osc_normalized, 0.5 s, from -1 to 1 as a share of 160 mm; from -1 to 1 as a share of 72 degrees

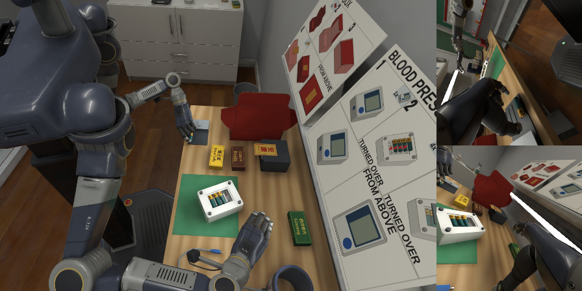R 373 -421 898, 33 29 -90, 68 59 44, 96, tips 15 -24 116, 21 118 117, 4 118 118, -12 119 114, -28 113 96. L 328 108 819, 39 -15 -91, 35 94 0, 47, tips 15 -4 124, 15 -89 125, 6 -44 74, -10 -40 66, -22 -39 59. Base. Camera 187 -625 1606, 23 61 -76, 95 -32 3

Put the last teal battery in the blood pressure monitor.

[0.000, 0.000, 0.000, 0.000, 0.000, 0.000, -1.00, 0.000, 0.000, 0.000, 0.000, 0.000, 0.000, 0.000, 0.000, 0.000, 0.000, 0.000, 0.000, 0.000, 0.000, 0.000, 0.001, -0.009, -0.102, 0.001, 0.001, -0.017, 0.67, 0.003, -0.074, 0.001, -0.001, 0.080, 0.001, 0.000, 0.001, -0.009, 0.000, -0.006, -0.013, 0.005, 0.000, -0.013, 0.000, 0.000, 0.000]
